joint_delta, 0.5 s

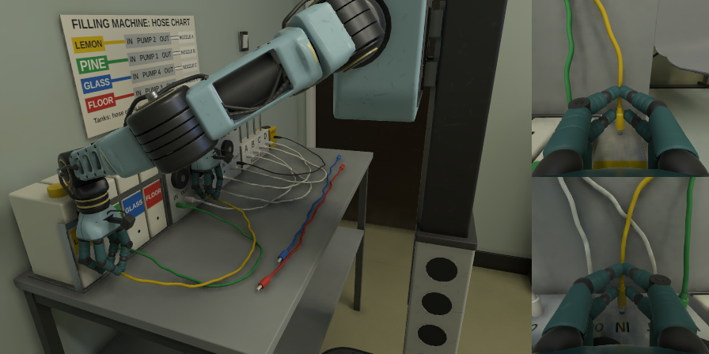R joints 61 9 -84 56 68 -78 -42, 513 -50 53, -6 0 -100, 1 100 0, 0, tips 19 -2 130, 19 7 133, -19 13 131, -19 -10 130. L joints 56 47 -76 67 74 -74 -71, 514 343 56, -5 0 -100, 2 100 0, 0, tips 19 4 131, 19 -6 131, -19 -12 131, -19 11 130. Torso joints 802. Base. Camera -61 815 501, 39 -85 -37, -92 -40 -5

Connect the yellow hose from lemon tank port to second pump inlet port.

R504481504458503505478501t500530476i500454455m500456464r500542463 L505480501466501499485500t500467474i500544458m500544463r500456462 B500500500
